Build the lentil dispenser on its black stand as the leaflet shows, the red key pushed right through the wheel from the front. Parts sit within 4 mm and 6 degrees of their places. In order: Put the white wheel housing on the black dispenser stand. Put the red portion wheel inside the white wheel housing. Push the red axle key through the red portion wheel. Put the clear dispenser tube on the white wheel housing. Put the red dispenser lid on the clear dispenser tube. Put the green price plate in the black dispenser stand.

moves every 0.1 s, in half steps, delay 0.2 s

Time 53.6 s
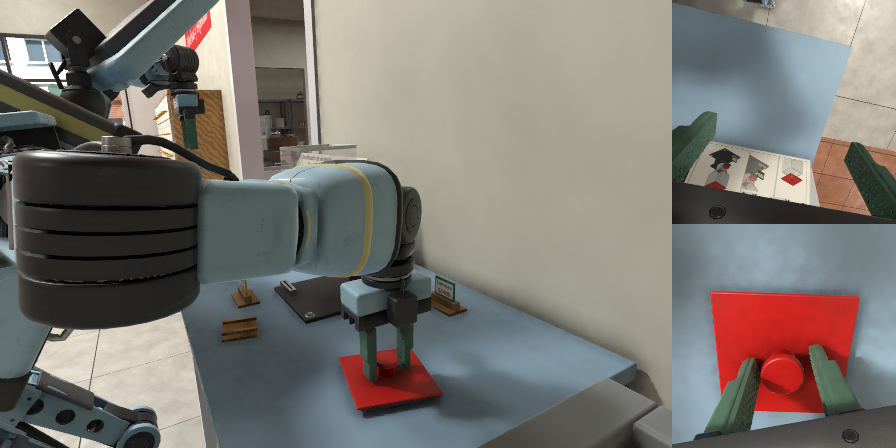C513 R515580368500600500589500545036e467513308 L404508513500600500455500589110e332461540

hold
R500498500
R500494500
R500486500
R500476500
R499464503
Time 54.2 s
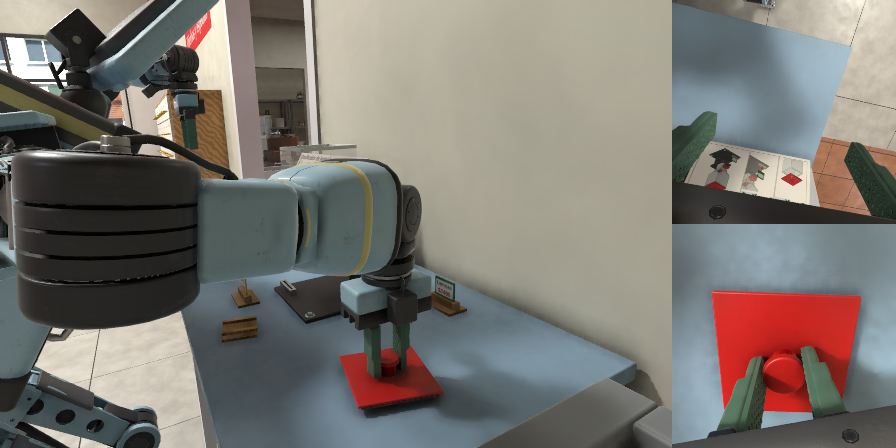C513 R515579368500600500589500545030e467513308 L405508513500600500455500589110e333461540

R495450508
R492436514500498500500
R491426520500496500500e504476507 Le500500500
R487418525500494500500e507470512
R484408531498494501500
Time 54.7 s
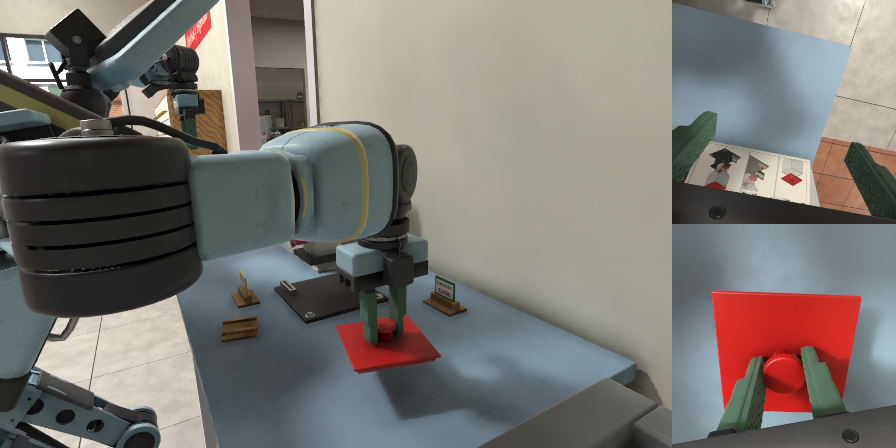C513 R514565370500600500589499546030e467511308 L405508513500600500455500589110e333461540

R482404535498494501500
R481402538500494500500
R480402536501494502500
R480402536501494502500
R481402538500492500500e515454535
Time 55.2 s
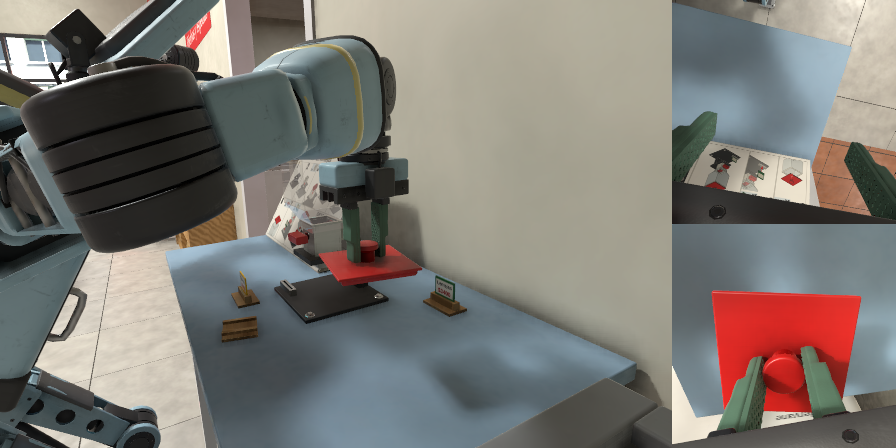C513 R509540379500600500586500551030e470502313 L405508513500600500455500589110e333461540

R481402538500492500500e513448539
R481404538500494500500
R479406539500494500500
R477414543500492500500
R474428552500492500500e506450551
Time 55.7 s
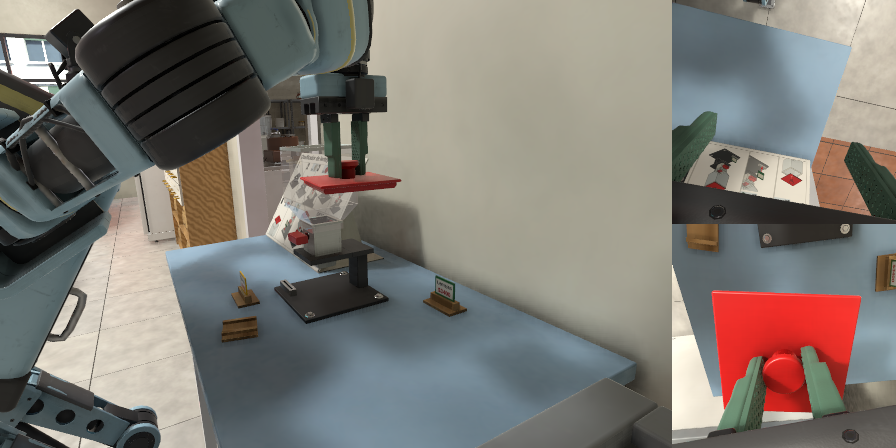C513 R503512389500600500583500556030e474490323 L404509513500600500455500589110e333461540

R467446563500494500500e502450553
R460464572500494500500e504458556
R457480581500494500500e508468561
R454492588500494500500e508472566
R451498592500492500500e506476570
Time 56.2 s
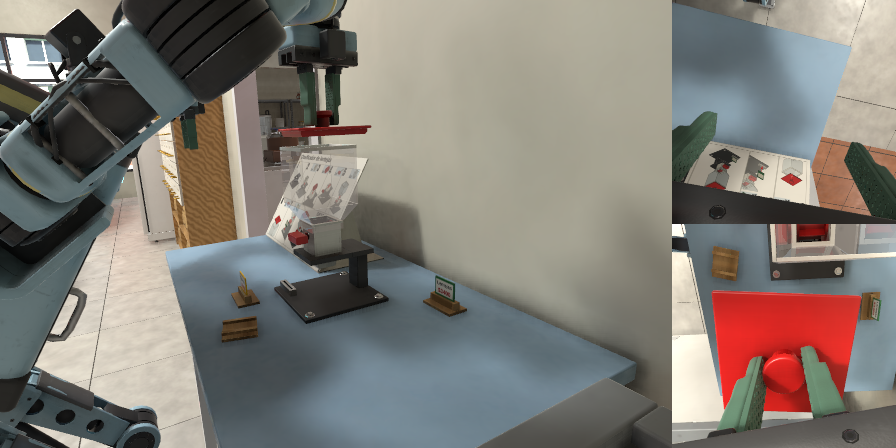C513 R494497406500600500579500562030e476478338 L404508513500600500455500589110e333461540

R450500590500492500500e502478572
R455500580e501482566
R464498567503496501500e499486555
R474500549503496501500e498490542
R484502531500498500500e496492528
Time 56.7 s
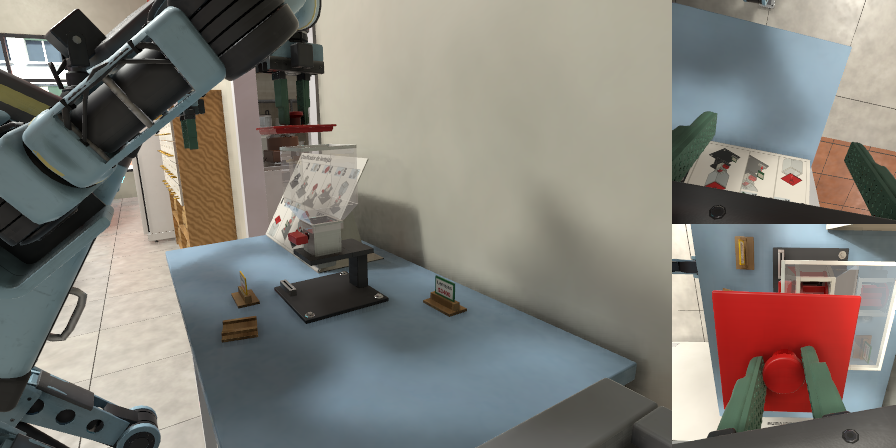C513 R481496429500600500575500566030e477471357 L404508513500600500455500589110e332461540

R490500518500498500500
hold
hold
hold
hold
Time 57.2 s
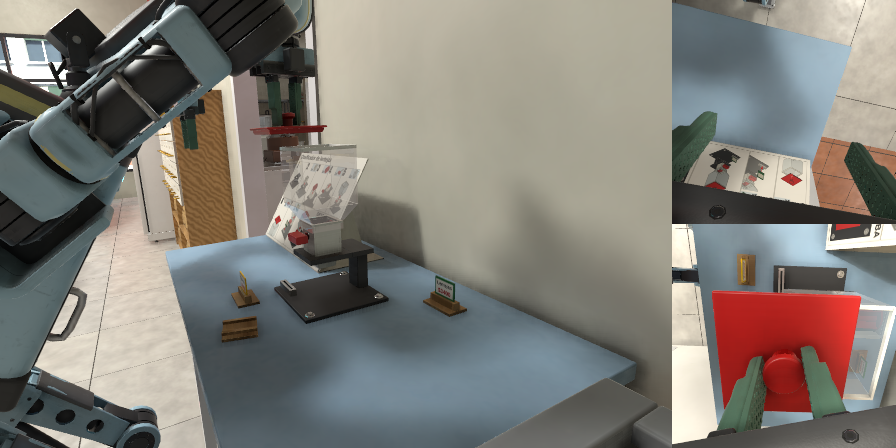C513 R478496436500600500574500568030e476469364 L404508513500600500455500589110e333461540

R506502501
R514502503
R528506506
R540508511
R543510513499502498500
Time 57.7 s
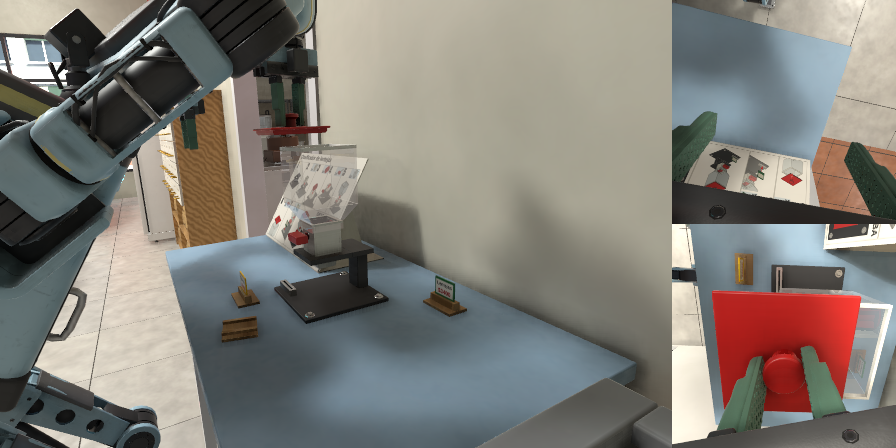C513 R480497436500600500574500568030e477469364 L404508513500600500455500589110e332461540

R540512511
R530516507
R519518504
R509520504
R503520501
